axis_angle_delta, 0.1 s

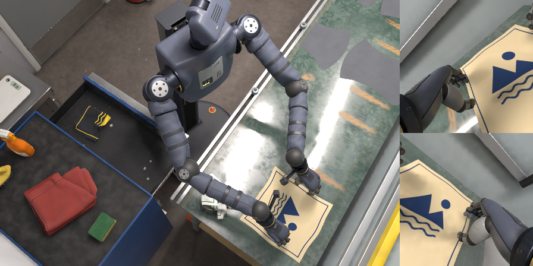R 743 -158 63, 0 0 -100, 96 26 0, 45, tips 15 17 124, 21 77 125, 4 77 125, -12 77 122, -28 79 109. L 686 60 61, 1 0 -100, -97 -23 -1, 45, tips 15 -17 124, 21 -77 125, 4 -77 125, -12 -78 121, -27 -80 110. Base. Camera 697 -503 1581, -31 23 -92, 63 78 -2

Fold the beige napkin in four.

right position: 0.3 0.0 -3.0; gripper: 4.5; thumb: 0.0 0.0 0.0; index: 0.0 0.1 0.0; middle: 0.0 0.1 0.0; ring: 0.0 0.0 0.0; little: 0.0 0.1 0.0
left position: 0.1 -0.1 -2.7; rotation: 0.02 -0.01 1.00 2.0; gripper: 4.5; thumb: 0.0 0.0 0.0; index: 0.0 -0.1 0.0; middle: 0.0 0.0 0.0; ring: 0.0 0.0 0.0; little: 0.0 0.0 0.0
base: 0.0 0.0 0.0
